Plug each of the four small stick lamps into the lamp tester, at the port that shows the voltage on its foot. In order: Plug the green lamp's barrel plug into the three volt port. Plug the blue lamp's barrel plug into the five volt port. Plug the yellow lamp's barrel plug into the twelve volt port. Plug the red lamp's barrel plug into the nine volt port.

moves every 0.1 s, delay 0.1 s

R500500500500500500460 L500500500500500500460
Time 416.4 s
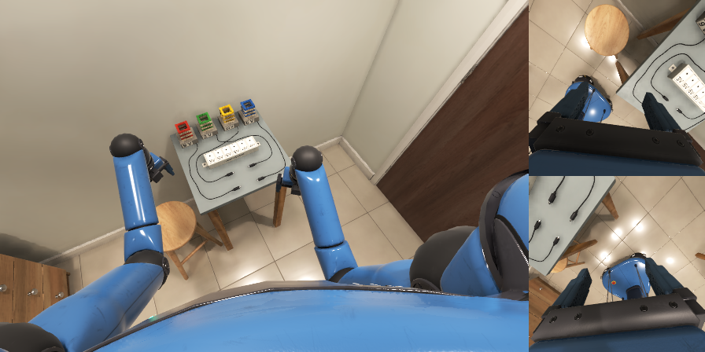C560 R524686340497599513598506483094e546652260 L408686348498600508557494582094e432644269

R497500504500501501460 L501498501501498499460
R493501511499504502460 L502494503502494499460
R489501519498507503500 L503491504503490498500
R485501525498508505460 L504489506504488497460
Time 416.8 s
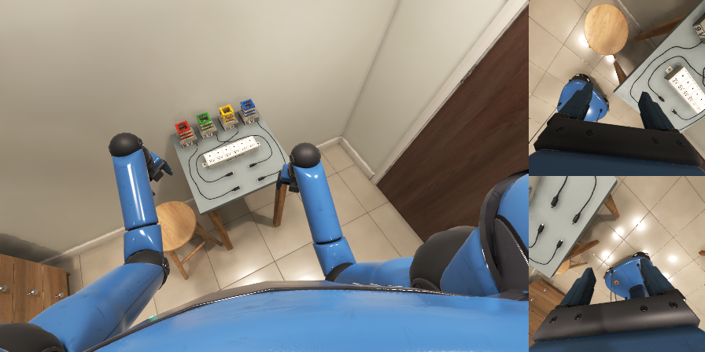C560 R522686344495599512597507478071e546652263 L409684349499600510551492585073e431644269

R481500531497510506462 L504487507504487496461
R479498536497513507500 L505485507504485495500
R477494539496514507500 L506483507505482494500
R476492539495515508500 L507481507505480493500
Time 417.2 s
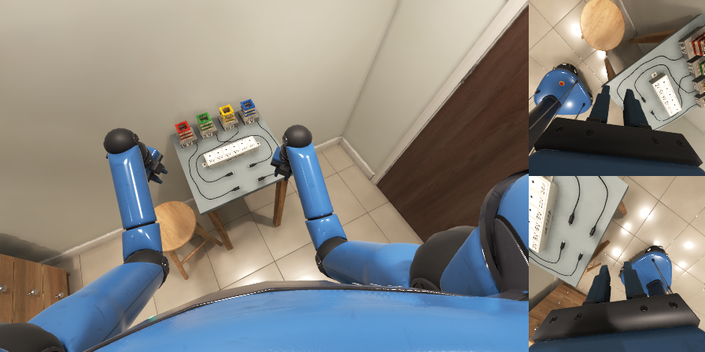C560 R514686356488599509592514464026e542649277 L410679352502599516534485593026e431644269

R475488539495516508500 L508479507505479492500
R476486538494516507500 L508477507505479491500
R476482538494516508500 L508478506505480491500
R477479537494516508500 L507480506505481491500
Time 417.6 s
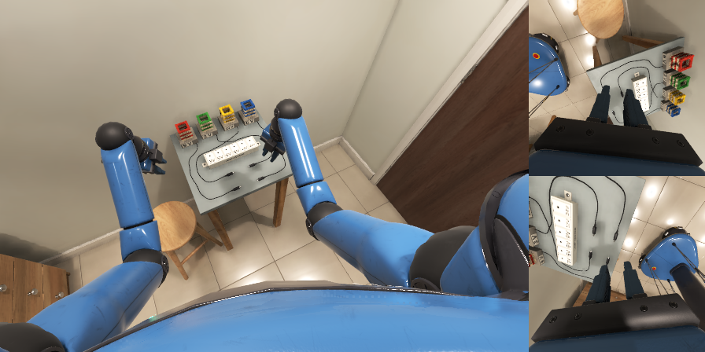C560 R502681376477597503577520439026e537640296 L414668355508596526496474596027e431644270

R478476533493516507500 L507482504504484491500
R479474530492516507500 L506484503503486492500
R482476526493514506500 L505486502502488493500
R485478521494512505500 L505487502502490494500
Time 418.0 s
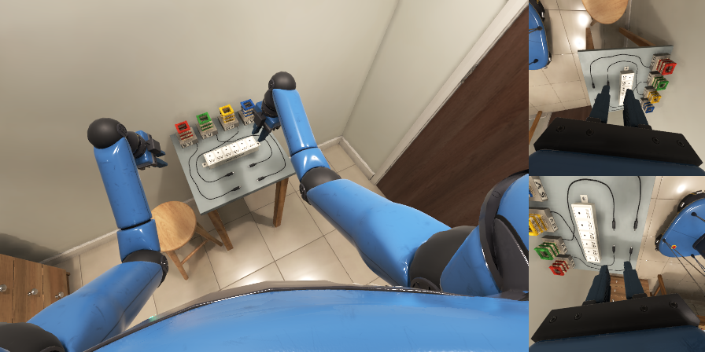C560 R493670391467594499557519420026e532627313 L417661357513593534470471591027e431644270

R489481515495510504500 L504489501501492496500
R492485511497507503500 L503492501501493496500
R495491506498504502500 L502495501501496497500
R498496502
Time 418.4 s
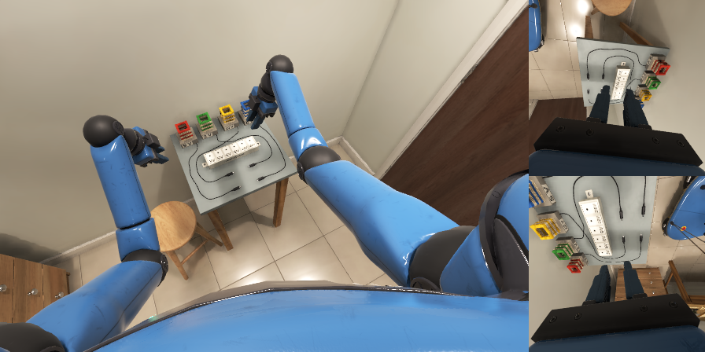C560 R488663397462592497545516412026e530617321 L419656358515591538457472586027e431643270

hold
hold
L500500499
R500503500 L500502499
R500507500e500508500 L500507500e500508500
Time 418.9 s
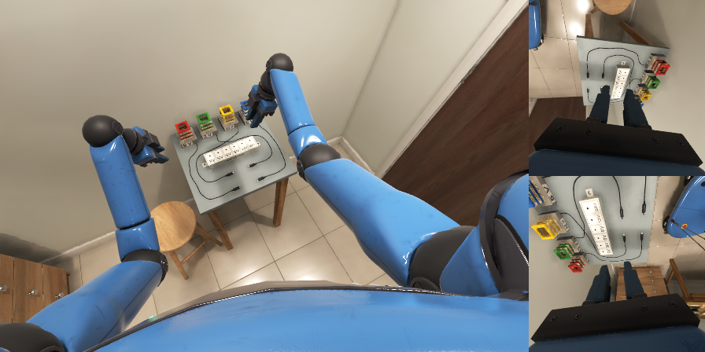C560 R488663398462592497544516412026e530616322 L419656358515591538457472586027e431643270

R500512500e500515500 L500512500e500514501
R500516500e500519500 L500516500e500518501
R500520500e500520500 L500520500e500520500
R500524500e500522499 L500524500e501522498
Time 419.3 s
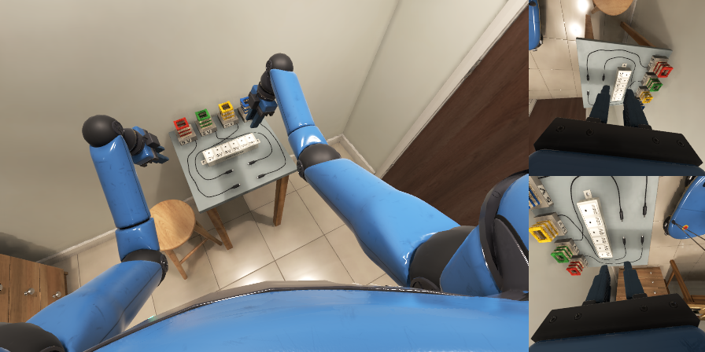C560 R488663398462592497544516412026e530615322 L419656358515591538457472586027e431642270

R500526500e500522499 L500526500e501522498
R500524499e500522499 L500524499e501522498
R500520499e500521499 L500521499e500521499
R500519500e500520500 L500519500e500520500
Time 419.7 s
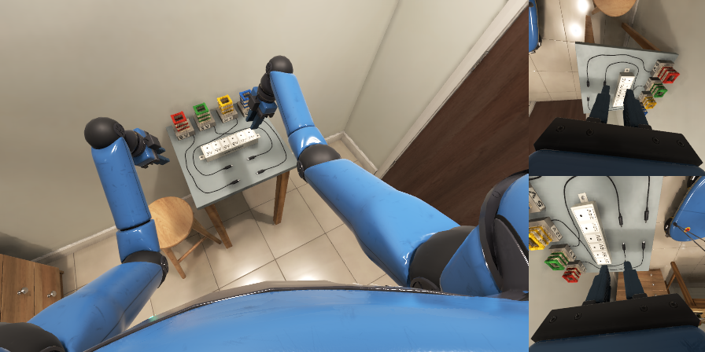C560 R488664398462592497544516412026e530615322 L419658358515591538457472586027e431643269

R500520500e500520500 L500520500e500520500
R501519500e500521500 L500519500e500520500
R501519500e500521500 L500519500e500520500
R500521500e500521500 L500520500e500520500
